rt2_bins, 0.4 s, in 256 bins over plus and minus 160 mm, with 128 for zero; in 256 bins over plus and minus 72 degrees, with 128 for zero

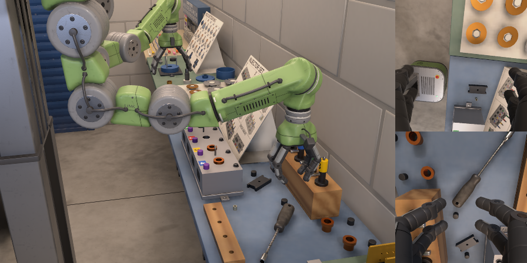R 557 -262 146, 0 0 -100, -100 0 0, 40, tips 19 -28 147, 18 28 147, -18 28 146, -18 -28 147. L 357 526 219, 0 0 -100, 100 9 0, 126, tips 18 74 147, 18 -74 147, -18 -74 147, -18 74 147. Base. Camera 160 -1136 682, 16 90 -41, 98 -19 -2

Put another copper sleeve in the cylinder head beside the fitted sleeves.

0 129 126 127 128 128 128 174 128 128 128 128 128 128 128 128 128 128 128 128 129 126 128 128 128 128 0 128 128 128 128 128 128 128 128 128 128 128 128 154 94 128
